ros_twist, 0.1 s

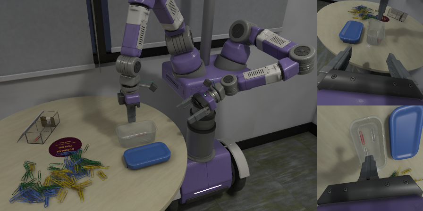R 234 -468 108, 0 0 -100, 100 -4 0, 0. L 260 -247 95, 0 -91 -42, -100 0 0, 94. Camera 1109 -701 690, -80 32 -50, 37 93 0

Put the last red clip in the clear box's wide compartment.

right_twist: {linear: {x: -0.005, y: 0.018, z: -0.019}, angular: {x: 0.00, y: 0.00, z: 0.00}}
right_gripper: {position: 0.002}
left_twist: {linear: {x: 0.000, y: 0.000, z: 0.000}, angular: {x: 0.00, y: 0.00, z: 0.00}}
left_gripper: {position: 0.094}
